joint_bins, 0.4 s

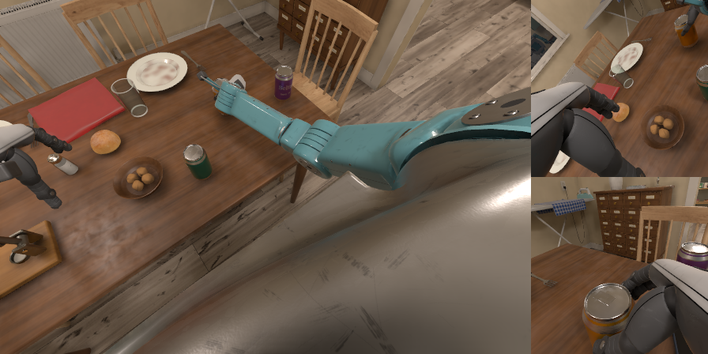R joints 39 11 -22 57 -26 -52 121, 683 -298 105, 68 19 -71, 26 -97 0, 59, tips 14 10 125, 21 84 125, 3 83 125. L joints 55 36 -44 120 44 -93 38, 481 140 298, 0 0 -100, -94 34 0, 96, tips 15 12 123, 21 -106 124, 4 -106 125. Torso joints 359. Camera 103 -39 646, 37 -28 -88, -60 -80 0

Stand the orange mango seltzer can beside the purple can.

130 139 135 188 155 79 91 116 128 128 128 128 128 128 128 128 128 128 128 128 128 128 128 128 255 128 128 128 128 128 128 128 128 128 128
